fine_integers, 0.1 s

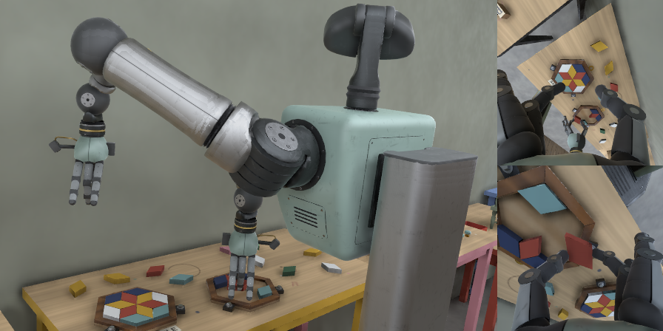R 377 -15 75, 1 0 -100, -78 63 -1, 34, tips 0 -27 145, 23 86 142, 0 25 146, -23 81 144. L 582 320 302, 0 0 -100, 83 -55 0, 47, tips 0 34 145, 23 -103 129, 0 -31 147, -23 -103 129. Base. Camera -505 818 646, 72 -67 -20, -67 -74 10
37651,-1491,7499,-13476,28270,-42,3438,0,-2673,14467,2303,8603,14164,0,2534,14637,-2303,8062,14406,58175,32017,30212,27659,14893,-83,4708,0,3360,14504,2303,-10316,12862,0,-3118,14690,-2303,-10316,12862,0,0,0

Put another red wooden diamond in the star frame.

38884,-5019,7466,-11350,29206,-59,1953,0,-2051,14364,2303,8403,14265,0,1623,14396,-2303,7762,14506,58213,31982,30239,27661,14891,-73,4679,0,3339,14506,2303,-10335,12900,0,-3105,14698,-2303,-10335,12900,-1,-9,1
